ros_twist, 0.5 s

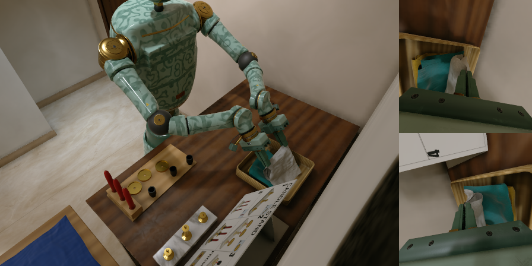R 679 -57 120, 68 0 -73, -73 3 -68, 3. L 680 75 120, 68 1 -73, 73 0 68, 2. Base. Camera 897 -651 897, -48 50 -72, 74 67 -2

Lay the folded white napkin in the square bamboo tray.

right_twist: {linear: {x: -0.071, y: 0.003, z: -0.072}, angular: {x: 0.00, y: 0.30, z: 0.00}}
right_gripper: {position: 0.002}
left_twist: {linear: {x: -0.071, y: 0.000, z: -0.073}, angular: {x: 0.01, y: 0.30, z: 0.00}}
left_gripper: {position: 0.003}
cmd_vel: {linear: {x: 0.000, y: 0.000}, angular: {z: 0.000}}
